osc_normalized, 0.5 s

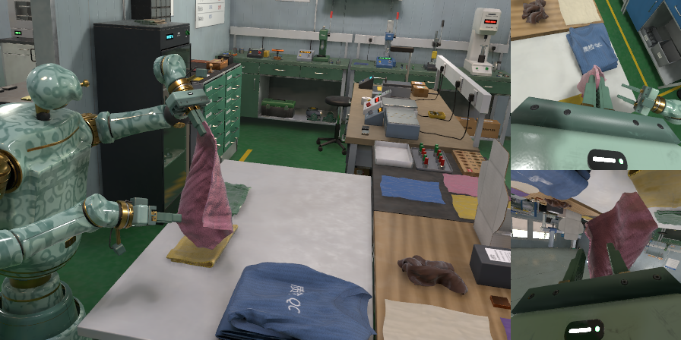R 536 -118 1028, 68 68 -28, -73 55 -41, 40. L 572 30 1231, 61 -36 -71, -50 -87 1, 3. Base. Camera 974 -1239 1599, -18 92 -34, 98 21 5

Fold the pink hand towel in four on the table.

[0.240, 0.161, -0.021, -0.040, 0.003, -0.012, 0.27, 0.000, 0.000, 0.000, 0.000, 0.000, 0.000, 1.00, 0.000, 0.000, 0.000]
